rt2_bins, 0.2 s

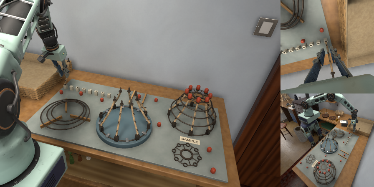R 688 275 112, 30 0 -95, 1 100 0, 23. Base. Camera -164 -320 686, 81 15 -57, 23 -97 8

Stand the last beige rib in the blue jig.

0 134 130 112 128 128 129 212 128 128 128
